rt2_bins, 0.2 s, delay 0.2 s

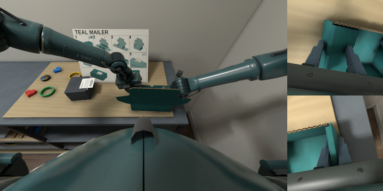R 480 -142 34, 51 0 -86, -3 -100 -1, 13. L 470 43 74, 15 -26 -96, -6 -97 25, 45. Base. Head 0 52. Camera 101 0 510, 62 0 -79, 0 -100 0

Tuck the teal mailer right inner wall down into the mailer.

0 128 128 128 128 128 128 226 132 130 120 136 97 131 191 128 128 128 128 128
